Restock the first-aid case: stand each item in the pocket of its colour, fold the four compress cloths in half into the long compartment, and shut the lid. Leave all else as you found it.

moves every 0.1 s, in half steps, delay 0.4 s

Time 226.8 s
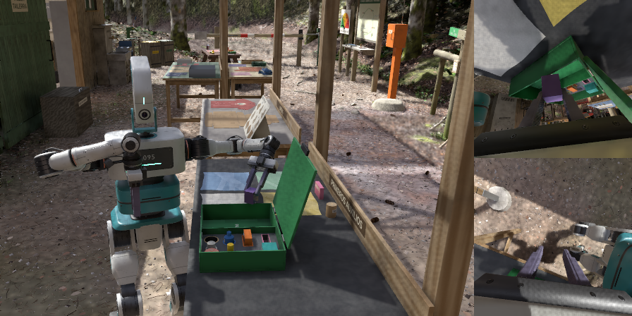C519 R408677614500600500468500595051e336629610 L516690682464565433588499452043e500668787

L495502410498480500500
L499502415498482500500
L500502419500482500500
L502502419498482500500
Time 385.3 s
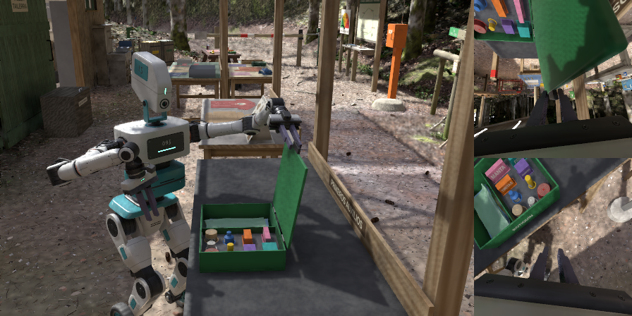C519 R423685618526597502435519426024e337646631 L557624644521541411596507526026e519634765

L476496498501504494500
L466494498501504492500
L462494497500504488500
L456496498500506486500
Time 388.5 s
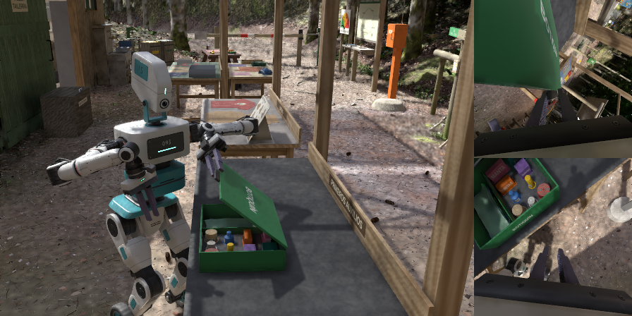C519 R423685618526597502435519426024e337646631 L482650641522536409570429489026e517634759

L471548501507504485500
L473550501507504483500
L474552500509504483500
L476552500509504483500
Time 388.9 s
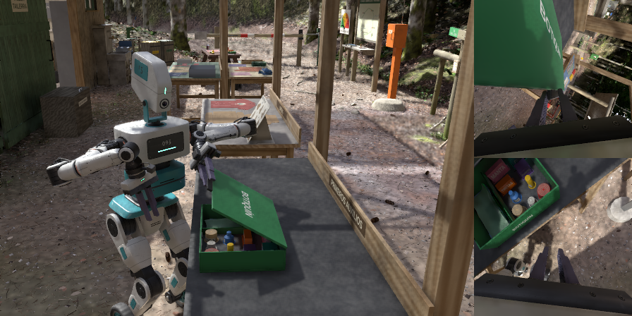C519 R423685618526597502435519426024e337646631 L474661641522539410559422481026e515634753

L480550501509504485500
L484546501508504487500
L487540502506502489500e483500479
L490532500506502491500e489502484
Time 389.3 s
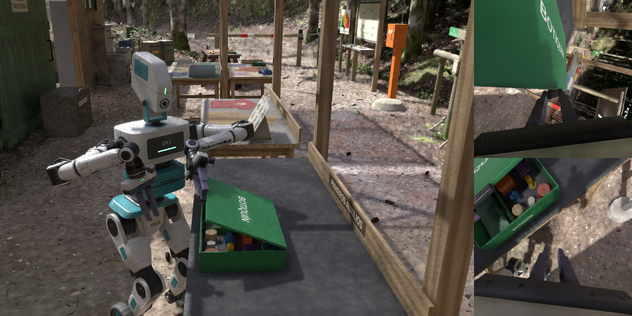C519 R423685618526597502435519426024e337646631 L468672641525541412548416475026e511636747

L492522501503502492500e492504488
L496514501
L498504500502500498500
hold
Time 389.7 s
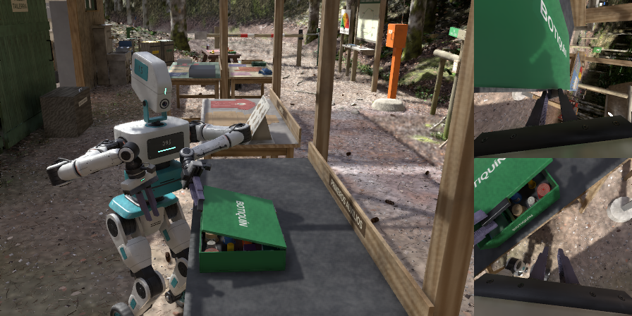C519 R423685618526597502435519426024e337646631 L465682641527543414539413469026e508638742

hold
L500500500
L500504500
L498508500500500498500
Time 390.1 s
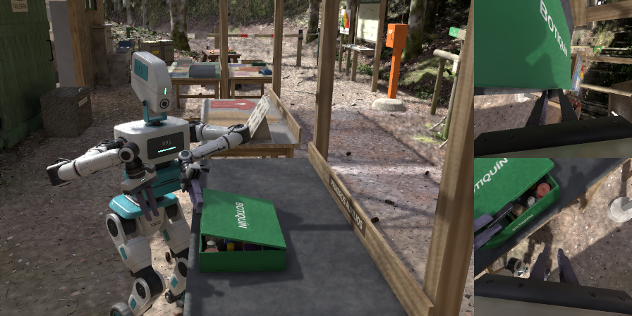C519 R423685618526597502435519426024e336646631 L464684642528544414536413467027e507639740

L496512497501500496500
L496510497501500496500
L496510497
L498510500501500496500
L498510500
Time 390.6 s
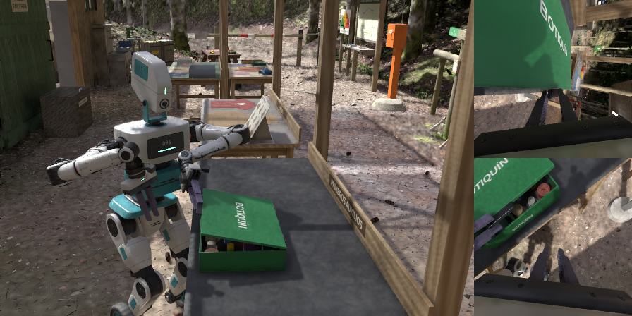C519 R423685618526597502435519426024e336646631 L464685642528544414536413467027e506639739

L498510500501500496500
L496510499
L496510499501500496500
L496510499
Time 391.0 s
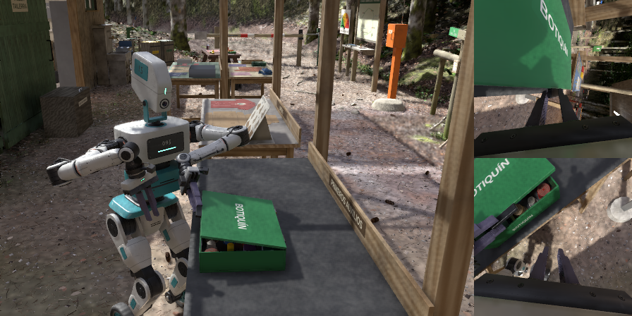C519 R423685618526597502435519426024e337646631 L463687641529543415533412467026e505640738

L496510499501500496500
L498510500
L498510500501500496500
L498510500
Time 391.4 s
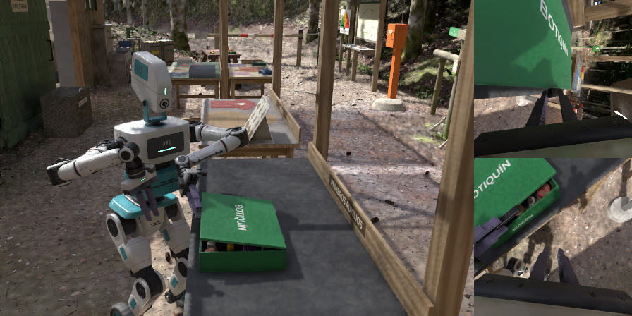C519 R423685618526597502435519426024e337646631 L462690641530543415531411467026e504641736

L498510500503500496500
L498510500503502496500
L498510500501502496500
L498510500501500496500
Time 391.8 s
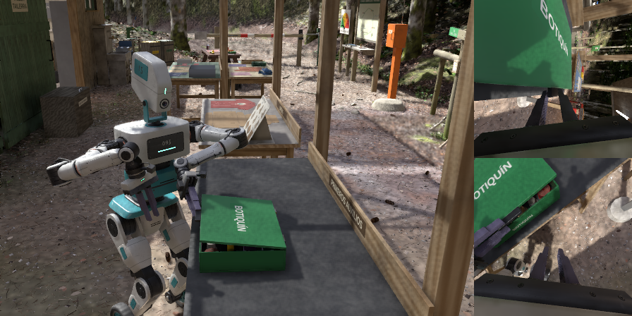C519 R423685618526597502435519426024e336646631 L462692641531542415529410466027e503642735

L498512500
L498510500501500496500
L498510500
L498510500501500496500
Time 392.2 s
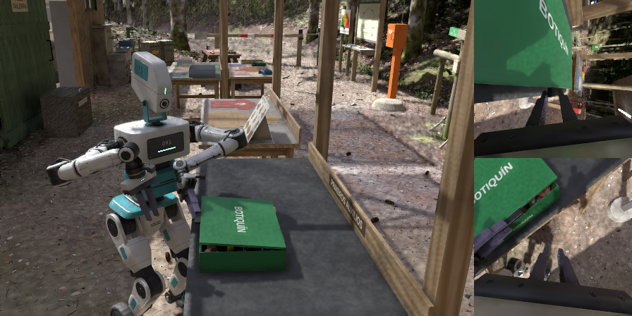C519 R423685618526597502435519426024e336646631 L461694641532542415526410465026e502643734

L500510500501500496500
L500512502501500496500
L500512502
L500512500501500496500
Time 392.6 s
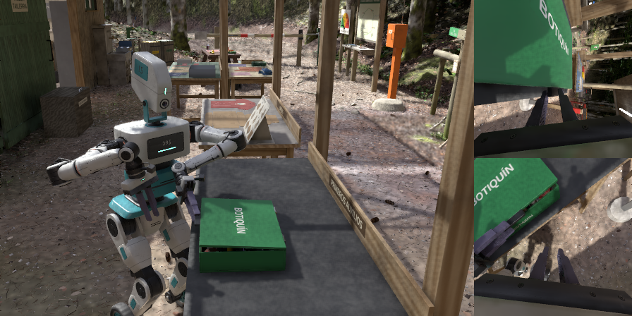C519 R423685618526597502435519426024e337646631 L461697641533542415524410465026e501644733

L500512500
L498514500503500496500
L498516500
L498518500502500498497
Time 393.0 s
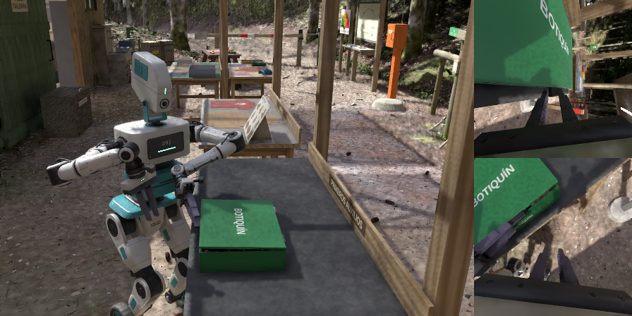C519 R423685618526597502435519426024e336646631 L461699641534541416521409464026e500646732

L500522500502500498500
L500498500502500500500
hold
hold
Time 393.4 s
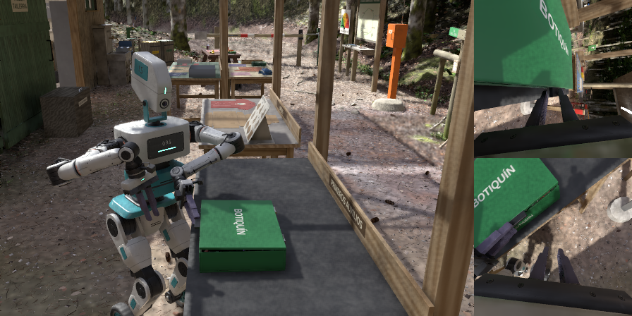C519 R423684618526597501435519426024e337646631 L461701641536540416518408465027e499646731

hold
hold
hold
L500494500500500498500
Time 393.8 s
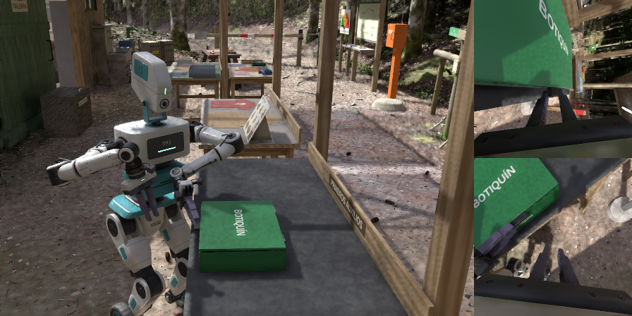C519 R423685617526597502435519426024e336646631 L461702641536541416518409464025e498647730

L500498500502502498500
L500502500502502498500
L500504500501500496500
L500506500
L500508500500500498500
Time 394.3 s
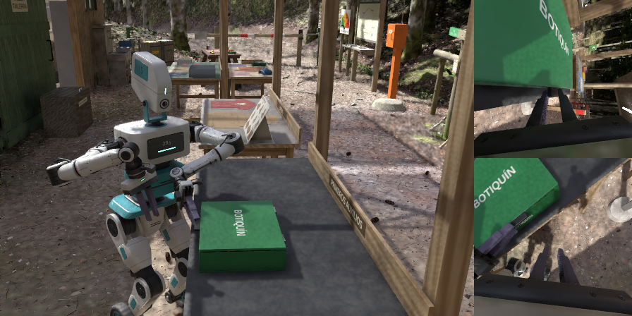C519 R423685618526597502435519426024e336646631 L461702641536541416518409463025e498647730

L500510500502500498500
L500512500502500498500
L500514502500500498500
L500516502502500498500
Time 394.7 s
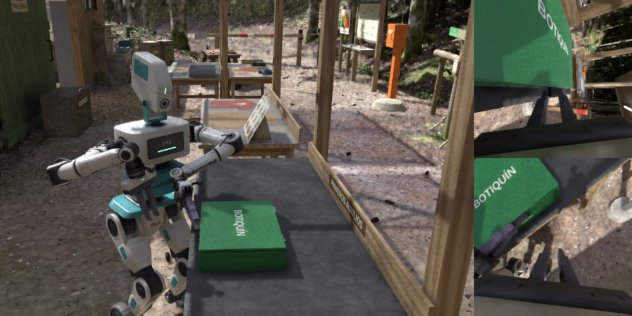C519 R423684618526597502435519426024e337646631 L461702641537540416516409463024e498647730

L500518502504500499500
L501520504504500499500e493492495
L501522504e493490495
L499524504506500499500e489488492
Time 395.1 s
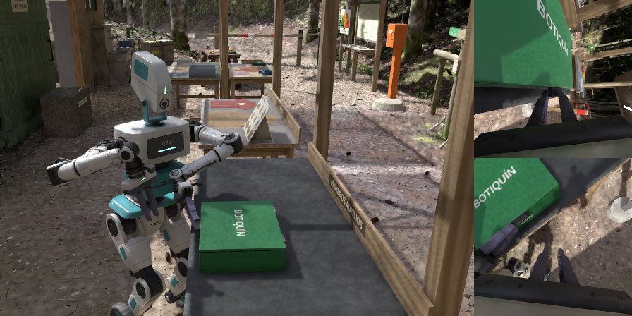C519 R423684618526597502435519426024e336646631 L461703641537539416514408464025e497647729

Le489490492
L501524504
hold
hold
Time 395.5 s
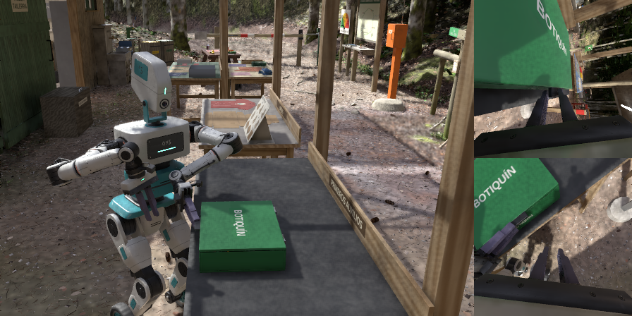C519 R423685618526597501435519426024e336646631 L461703640538537415513407465026e496646728

hold
R500500498500500500519 L501520506510500502524
R500500498500500500539 L499514506510500502540
L497508504508500501540
R502500500500500500540 L495504505506500503540
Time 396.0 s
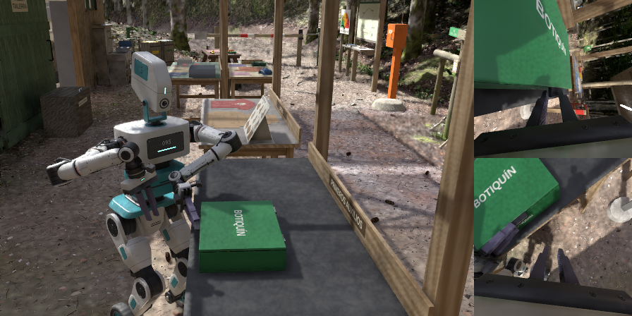C519 R423684618526597501435519426024e336646631 L461703640539536415512407466026e495644728

R500500500500500500540 L488496508504500503537
R500500500500500500540 L480494513502500500521
R500500500500500500531 L471492513
R500502500500500500533 L467488515502500500519
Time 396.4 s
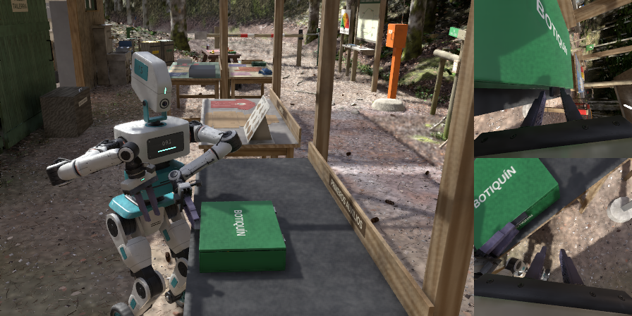C519 R423685618526597501435519426045e336646631 L461703641538539416512408463048e495643728

R500500500 L473472516508500503500
L481456515515500507504
L487448516521498510500
L488448520521498510507
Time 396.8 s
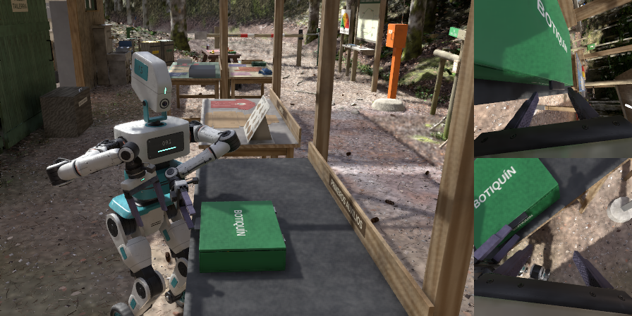C519 R423685618526597501435519426116e336646631 L456701643538540417513408462084e493643727

L493452531523500510500
L498458544527500511508
L502462557529498511500
L505466566530498513508
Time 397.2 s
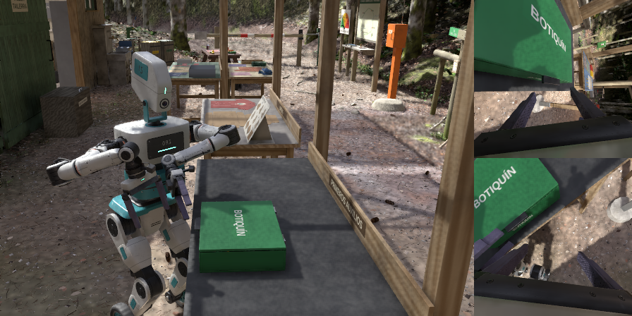C519 R423684618526597501435519426128e336646631 L452692647536552422518414451095e493636728

L508470570530498513500
L510470573530498513509
L508470572530498513500
L508470572530498513508
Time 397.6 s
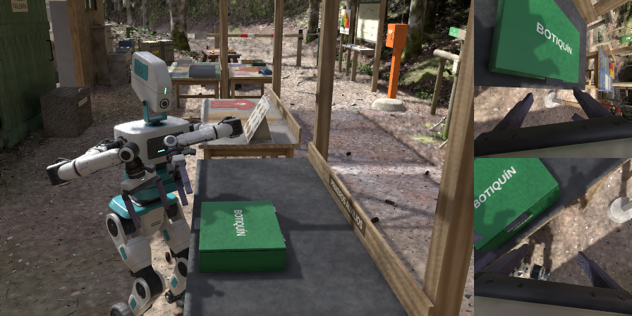C519 R423684618526597501435519426128e336646631 L451682658531569435525428436111e497628733

L510468573532498514500
L508470568531498511500
L505482543519498507500
hold
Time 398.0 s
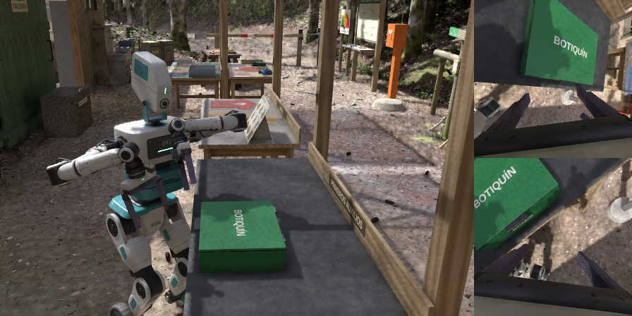C519 R423684618526597501435519426128e336646631 L453675674524585452531447421128e503624741

hold
hold
hold
L502500500
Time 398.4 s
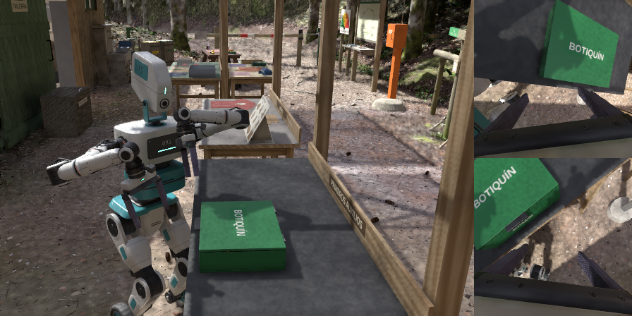C519 R423684618526597501435519426128e336646631 L454670685517593467535463414128e506621746

hold
hold
hold
hold
hold
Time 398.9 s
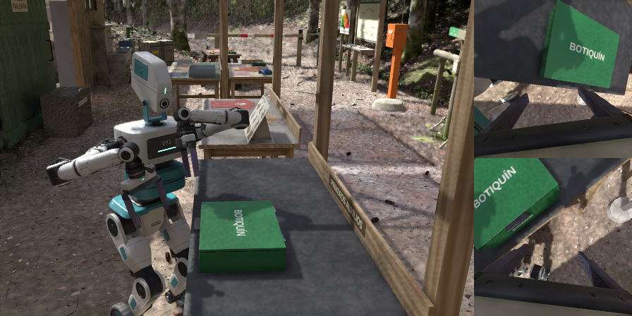C519 R423684618526597501435519426128e336646631 L454670685518593468536463414128e505622746

hold
hold
hold
hold
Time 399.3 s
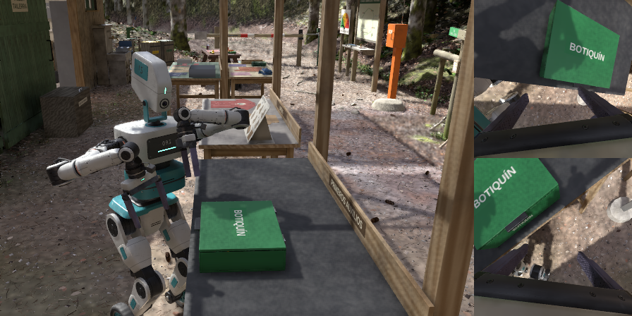C519 R423684618526597501435519426128e336646631 L454670685518593468536463414128e506622746

hold
hold
hold
hold
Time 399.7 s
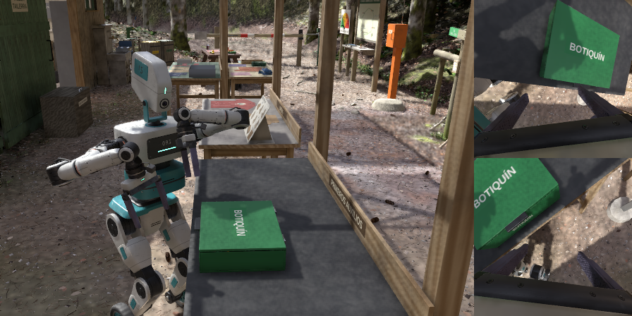C519 R423684618526597501435519426128e336646631 L454670685518593468536463414128e506622746

done
